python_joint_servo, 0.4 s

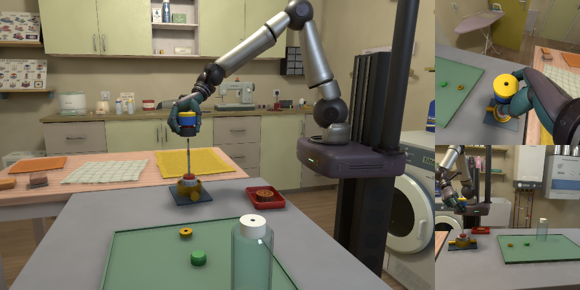R joints 24 21 16 104 55 37 -47, 561 63 1040, -7 52 -85, 99 13 0, 43, tips 15 15 124, 23 73 125, 6 74 125, -10 42 56, -22 41 51. Torso joints 664. Base. Camera 549 941 1187, -9 -97 -22, -100 10 0
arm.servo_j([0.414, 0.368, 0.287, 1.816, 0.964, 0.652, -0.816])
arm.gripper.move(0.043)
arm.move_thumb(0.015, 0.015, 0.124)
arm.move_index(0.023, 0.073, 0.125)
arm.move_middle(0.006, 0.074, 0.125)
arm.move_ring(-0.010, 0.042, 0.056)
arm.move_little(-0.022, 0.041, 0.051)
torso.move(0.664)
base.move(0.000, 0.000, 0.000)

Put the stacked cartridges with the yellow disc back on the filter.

arm.servo_j([0.413, 0.381, 0.290, 1.827, 0.969, 0.629, -0.836])
arm.gripper.move(0.029)
arm.move_thumb(0.018, 0.048, 0.116)
arm.move_index(0.022, 0.057, 0.121)
arm.move_middle(0.005, 0.057, 0.120)
arm.move_ring(-0.010, 0.042, 0.057)
arm.move_little(-0.021, 0.040, 0.052)
